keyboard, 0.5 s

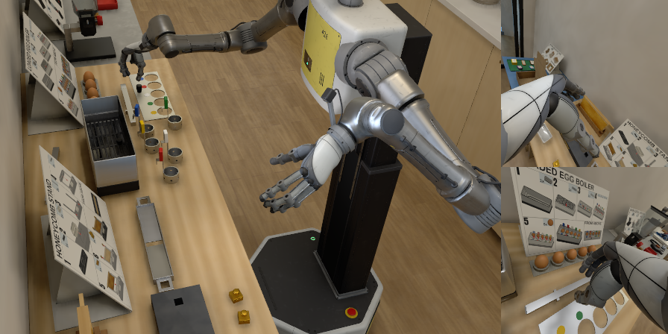R -365 1117 1793, -9 99 -14, -84 0 55, 38, tips 14 23 134, 26 77 135, 7 78 135, -11 44 71. L 86 772 874, -82 56 12, 12 -5 99, 104, tips 9 10 133, 25 -112 135, 6 -113 135, -11 -113 131. Base. Camera 1267, 4 65 76, 100 -6 0

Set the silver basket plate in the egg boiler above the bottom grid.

R> d1 f40 w88 e32 j1
